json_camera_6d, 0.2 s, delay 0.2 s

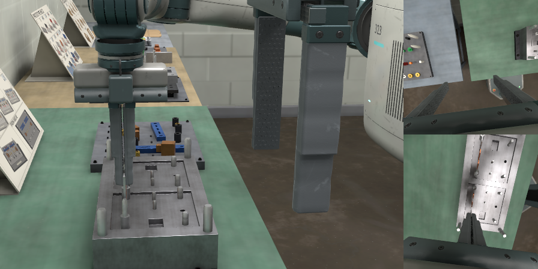R -116 61 874, -1 95 30, 99 -2 11, 2. L 68 21 471, -1 96 29, -12 -29 95, 128. Base. Camera 435, 1 -96 -29
{"right": {"position": [-0.116, 0.061, 0.874], "rotation": [-0.112, -0.297, 0.948, 0.994, -0.023, 0.110], "gripper": 0.002}, "left": {"position": [0.068, 0.021, 0.471], "rotation": [-0.992, 0.025, -0.120, -0.122, -0.292, 0.948], "gripper": 0.128}, "base": [0.000, 0.000, 0.000]}

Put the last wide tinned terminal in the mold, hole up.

{"right": {"position": [-0.116, 0.079, 0.880], "rotation": [-0.112, -0.294, 0.949, 0.994, -0.023, 0.110], "gripper": 0.000}, "left": {"position": [0.068, 0.021, 0.471], "rotation": [-0.992, 0.025, -0.120, -0.122, -0.292, 0.949], "gripper": 0.128}, "base": [0.000, 0.000, 0.000]}
